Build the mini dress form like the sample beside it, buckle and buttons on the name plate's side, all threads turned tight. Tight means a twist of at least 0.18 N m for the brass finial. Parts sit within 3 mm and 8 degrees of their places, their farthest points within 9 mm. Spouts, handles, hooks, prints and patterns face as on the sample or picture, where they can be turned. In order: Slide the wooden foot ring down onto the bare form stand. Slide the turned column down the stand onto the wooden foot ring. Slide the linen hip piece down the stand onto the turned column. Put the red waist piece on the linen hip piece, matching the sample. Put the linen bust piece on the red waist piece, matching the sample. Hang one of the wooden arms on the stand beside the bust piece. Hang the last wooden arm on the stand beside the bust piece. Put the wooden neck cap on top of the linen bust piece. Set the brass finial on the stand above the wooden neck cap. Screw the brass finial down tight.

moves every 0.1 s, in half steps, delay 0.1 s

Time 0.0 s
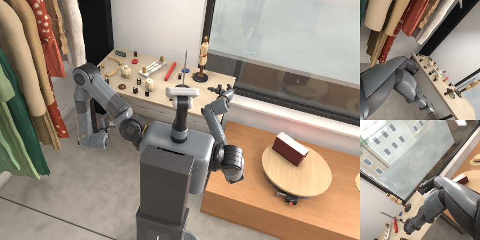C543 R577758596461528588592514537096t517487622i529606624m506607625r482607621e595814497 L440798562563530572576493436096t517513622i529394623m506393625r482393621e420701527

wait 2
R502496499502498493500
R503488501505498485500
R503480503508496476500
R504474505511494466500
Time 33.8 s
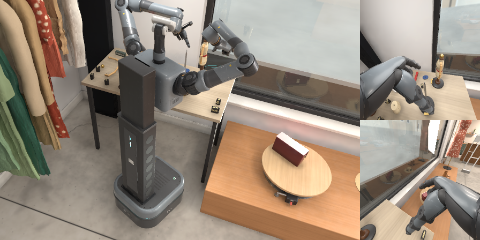C543 R589749678505587550600500490071t517487622i529605624m506544575r487540567e601707578 L531749705548587512524500403071t517513622i529395623m506456575r487460567e435703710

hold
L500498500
R500500500
hold
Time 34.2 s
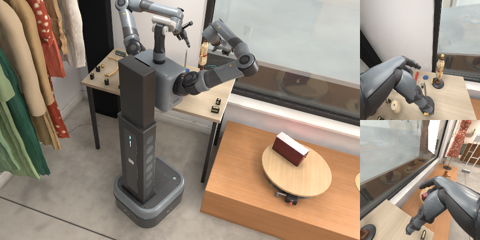C543 R589749678505587550600500490071t517487622i529605624m506544575r487540567e601707578 L532749705548587512525500403071t517513622i529395623m506456575r487460567e435703710

hold
L486510503500498500500t500496501i499509501 B500500500
L470522511500494500500t500491502i499514502
L452536526498486501500t500490501i499508501
L441546541496478501500i500506500
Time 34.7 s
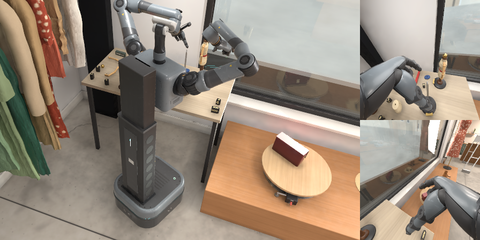C543 R589749678505587550600500490071t517487622i529605624m506544575r487540567e601707578 L527752707548587514528500404059t517507623i528406625m506456575r487460567e433705711

L437552553496474501500t500495500i500504500
L440552563497474503500t500495500
L443552570495472504500t500493501i500505501m500500499r500500499
L446554572495470504500t500498500i500501500m500500499r500500499
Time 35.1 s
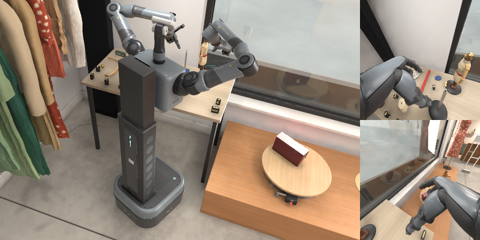C543 R589749678505587550600500490071t517487622i529605624m506544575r487540567e601707578 L514764719543588520546497411049t517499624i527410625m506456575r487460567e422713710

L443554570497472503500t500496500i500503500
L439556565496472501500t500493500i500506500m500500498r500500498
L436560556496472501500t499501500i500498500m500500501r500500501
L433562549497472503500m500500501
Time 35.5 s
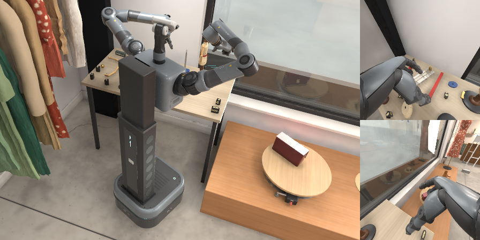C543 R589749678505587550600500490071t517487622i529605624m506544575r487540567e601707578 L500776734537589525564495423040t517493624i527416625m506456573r487460565e413721707

L430564541497472503500t500504500
L427566534497472503500
L424568524497472503500
L422568514496472501500
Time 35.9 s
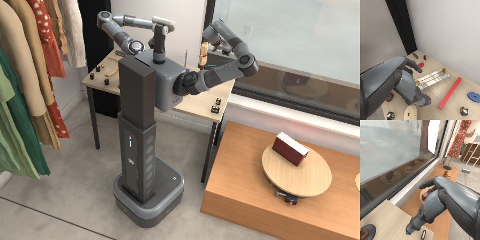C543 R589749678505587550600500490071t517487622i529605624m506544575r487540567e601707578 L484791742529591529578495438047t517497624i527411625m506456575r487460567e406725702

L421568506496472501500e474518476
L420568498495472504500
L421566489495472504500
L420568479495470504500
